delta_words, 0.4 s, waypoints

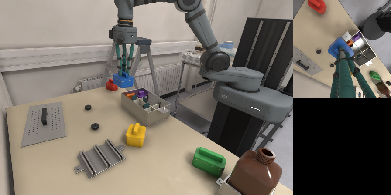R -91 234 718, -2 100 1, 77 1 64, 22. Base. Camera 409, 3 45 89, 100 -7 0

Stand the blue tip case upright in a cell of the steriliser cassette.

R right 82 down 30 near 65 cw 1 tipright 1 close 22 B500500500
